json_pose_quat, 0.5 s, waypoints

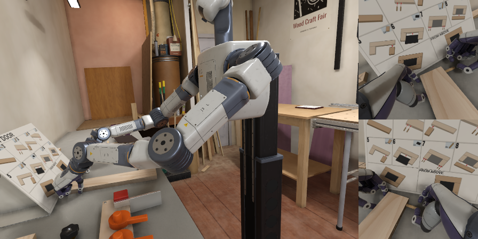R 698 -182 18, 2 56 -83, 100 -3 0, 6, tips 17 32 106, 18 62 108, 6 43 74, -10 40 66, -21 40 59. L 689 -54 15, -2 -34 -94, -100 6 0, 18, tips 16 -24 125, 15 -71 125, 6 -43 74, -10 -40 66, -22 -39 59. Base. Camera 428 682 386, -24 -95 -18, -96 26 -8
{"right": {"position": [0.698, -0.182, 0.018], "rotation": [0.204, -0.686, -0.666, -0.211], "gripper": 0.006, "thumb": [0.017, 0.032, 0.106], "index": [0.018, 0.062, 0.108], "middle": [0.006, 0.043, 0.074], "ring": [-0.010, 0.040, 0.066], "little": [-0.021, 0.040, 0.059]}, "left": {"position": [0.689, -0.054, 0.015], "rotation": [0.127, 0.676, -0.717, 0.118], "gripper": 0.018, "thumb": [0.016, -0.024, 0.125], "index": [0.015, -0.071, 0.125], "middle": [0.006, -0.043, 0.074], "ring": [-0.010, -0.040, 0.066], "little": [-0.022, -0.039, 0.059]}, "base": [0.000, 0.000, 0.000]}

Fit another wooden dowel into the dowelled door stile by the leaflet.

{"right": {"position": [0.704, -0.225, 0.067], "rotation": [0.131, -0.684, -0.701, -0.156], "gripper": 0.007, "ring": [-0.010, 0.040, 0.065], "little": [-0.021, 0.039, 0.059]}, "left": {"rotation": [0.126, 0.675, -0.717, 0.119], "gripper": 0.019, "thumb": [0.014, -0.022, 0.124], "ring": [-0.010, -0.040, 0.065], "little": [-0.021, -0.039, 0.059]}}
